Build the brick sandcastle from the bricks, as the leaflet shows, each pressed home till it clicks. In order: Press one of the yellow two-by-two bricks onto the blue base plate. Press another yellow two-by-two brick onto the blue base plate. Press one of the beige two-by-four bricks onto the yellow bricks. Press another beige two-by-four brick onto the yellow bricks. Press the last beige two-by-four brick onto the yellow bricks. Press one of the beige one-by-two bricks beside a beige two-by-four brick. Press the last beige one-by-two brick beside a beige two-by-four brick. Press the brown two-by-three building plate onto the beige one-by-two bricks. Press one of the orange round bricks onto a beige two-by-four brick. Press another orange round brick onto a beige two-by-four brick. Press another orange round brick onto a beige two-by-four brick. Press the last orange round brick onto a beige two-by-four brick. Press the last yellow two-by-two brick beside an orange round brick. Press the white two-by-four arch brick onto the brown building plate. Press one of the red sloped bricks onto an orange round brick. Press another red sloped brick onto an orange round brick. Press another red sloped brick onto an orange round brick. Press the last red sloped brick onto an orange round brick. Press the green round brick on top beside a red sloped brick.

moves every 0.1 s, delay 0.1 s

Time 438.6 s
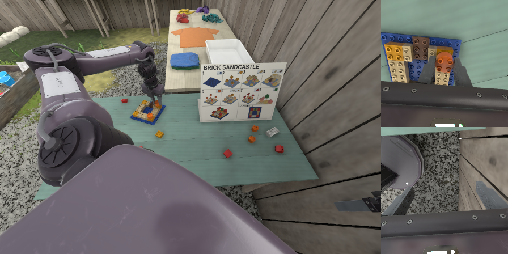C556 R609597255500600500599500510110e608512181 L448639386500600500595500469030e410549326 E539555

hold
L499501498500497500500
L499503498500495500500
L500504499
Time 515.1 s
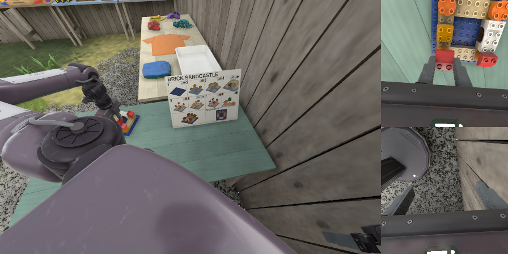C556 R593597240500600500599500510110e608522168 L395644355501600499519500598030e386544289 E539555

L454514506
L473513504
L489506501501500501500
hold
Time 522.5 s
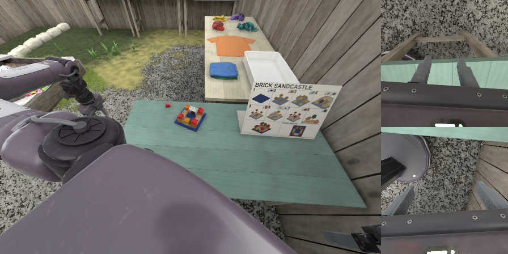C556 R593598240500600500599500510110e608522168 L377640358500600500519500598045e386543290 E539555

hold
hold
hold
hold
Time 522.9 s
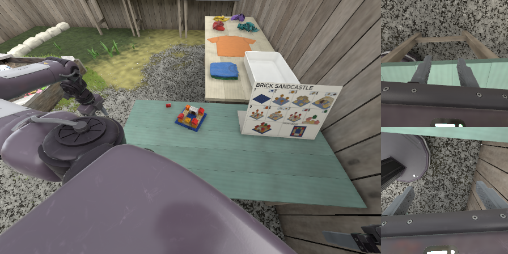C556 R593597240500600500599500510110e609522168 L378640358500600500519500598045e387543290 E539555

L511498505500505500500
L524498513500511500500
L539501522500516500500
L549505527500520500500
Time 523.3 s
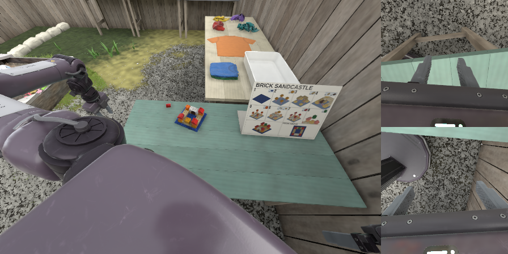C556 R593597240500600500599500510110e609522168 L385640362500600500530500596045e388543293 E539555

L553507530500522500500
L552508530500523500500
L552509530501523500500
L552509529501523500500
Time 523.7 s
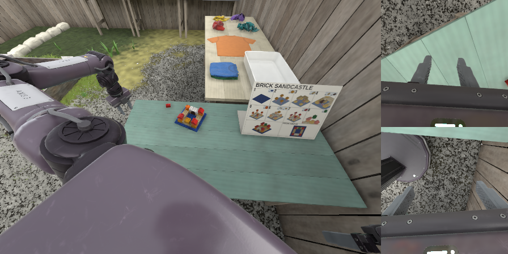C556 R593597240500600500599500510110e608521168 L408644376500600500560501580045e393546307 E539555

L553509529500523500500
L553510529500522500500
L552511529500522500500
L552511530501523500500e543515534
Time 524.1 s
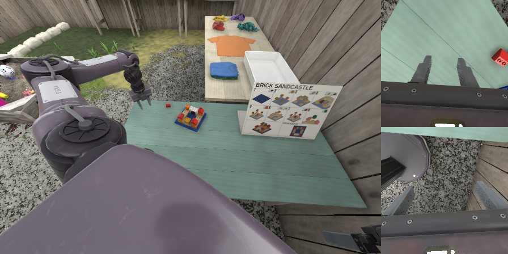C556 R592597240500600500599500510110e608522168 L431649389500600499584500555045e405554322 E539555

L553512530501523500500e549512531
L550512529501521500500
L541512522500517500500
L529510515500513500500
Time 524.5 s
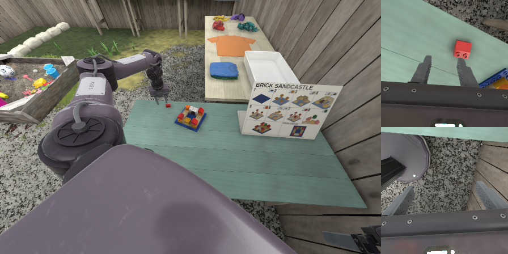C556 R592597240500600500599500510110e608522168 L453655403500600500597500524045e426560336 E539555

L515506508501507500500
hold
hold
hold
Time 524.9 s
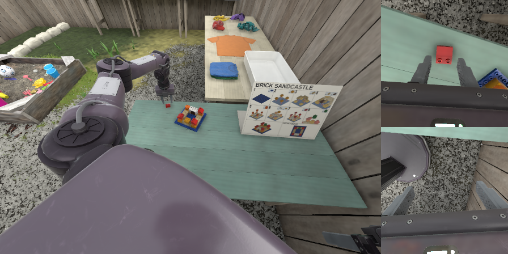C556 R592597240500600500599500510110e608522167 L458657406500600500599500515045e437563340 E539555

hold
hold
L500499498
hold
